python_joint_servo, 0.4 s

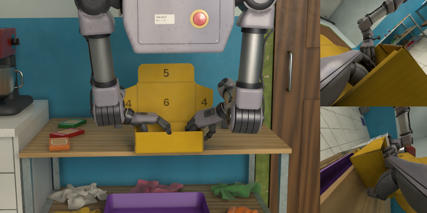R joints -5 -4 107 43 -75 -108, 450 -117 852, 58 13 -80, -9 99 10, 48, tips 15 26 124, 25 93 125, 5 85 126, -13 77 122, -37 88 109. L joints 9 -4 86 63 -89 -91, 437 31 850, 9 -50 -86, 5 86 -50, 35, tips 15 -22 124, 23 -72 125, 5 -72 125, -13 -72 122, -34 -73 109. Torso joints 537. Base. Camera -1346 89 1309, 98 -3 -18, -3 -100 -1
right.servo_j([-0.086, -0.068, 1.875, 0.759, -1.307, -1.891])
right.gripper.move(0.048)
right.move_thumb(0.015, 0.026, 0.124)
right.move_index(0.025, 0.093, 0.125)
right.move_middle(0.005, 0.085, 0.126)
right.move_ring(-0.013, 0.077, 0.122)
right.move_little(-0.037, 0.088, 0.109)
left.servo_j([0.159, -0.072, 1.504, 1.103, -1.562, -1.582])
left.gripper.move(0.035)
left.move_thumb(0.015, -0.022, 0.124)
left.move_index(0.023, -0.072, 0.125)
left.move_middle(0.005, -0.072, 0.125)
left.move_ring(-0.013, -0.072, 0.122)
left.move_little(-0.034, -0.073, 0.109)
torso.move(0.537)
base.move(0.000, 0.000, 0.000)

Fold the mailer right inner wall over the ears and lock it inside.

right.servo_j([-0.087, -0.059, 1.881, 0.767, -1.308, -1.883])
right.gripper.move(0.046)
right.move_thumb(0.015, 0.027, 0.124)
right.move_index(0.024, 0.093, 0.125)
right.move_middle(0.005, 0.085, 0.125)
right.move_ring(-0.014, 0.076, 0.122)
left.servo_j([0.159, -0.069, 1.489, 1.106, -1.557, -1.594])
left.gripper.move(0.052)
left.move_thumb(0.013, -0.006, 0.125)
left.move_middle(0.005, -0.073, 0.125)
